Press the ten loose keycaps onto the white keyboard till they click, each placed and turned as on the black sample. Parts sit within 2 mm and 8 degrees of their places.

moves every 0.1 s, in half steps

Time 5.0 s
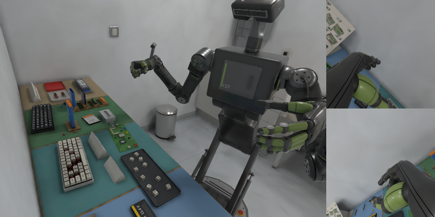C528 R475571477522509403403494478017t515524624i515569625m506544574r490540566l479539560e541624538 L559548340407518533531487594096t515512623i521394624m504394625r487393622l472396602e640605369

B548488539
B541490533
L508496504 B531492524
B519495515
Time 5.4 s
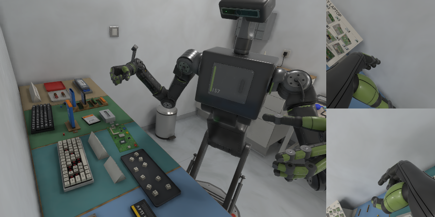C528 R459571451532509406405495468017t515524624i515569625m506544574r490540566l479539560e519624520 L557548324404518523521486597096t515512623i521394624m504394625r487393622l472396602e636606362

B507498506
hold
hold
hold
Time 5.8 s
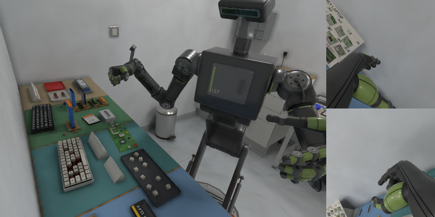C528 R460571450533509406406494467017t515524624i515569625m506544574r490540566l479539560e518624518 L559547324404517522520487597096t515512623i521394624m504394625r487393622l472396602e635606361

hold
hold
hold
hold
